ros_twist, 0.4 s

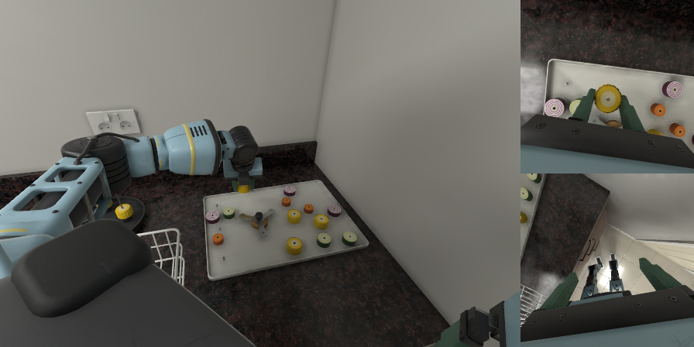R 264 -111 265, 15 0 -99, 0 -100 0, 110. L 548 446 87, 27 24 -93, 67 -74 1, 42. Base. Head 35 34. Camera 78 51 554, 68 47 -56, 57 -82 0

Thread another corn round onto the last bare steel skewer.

right_twist: {linear: {x: 0.000, y: 0.000, z: 0.000}, angular: {x: 0.00, y: 0.00, z: 0.00}}
right_gripper: {position: 0.110}
left_twist: {linear: {x: -0.194, y: 0.133, z: 0.068}, angular: {x: 0.00, y: 0.00, z: 0.00}}
left_gripper: {position: 0.033}
cmd_vel: {linear: {x: 0.000, y: 0.000}, angular: {z: 0.000}}
head: {pan: 0.00, tilt: 0.00}
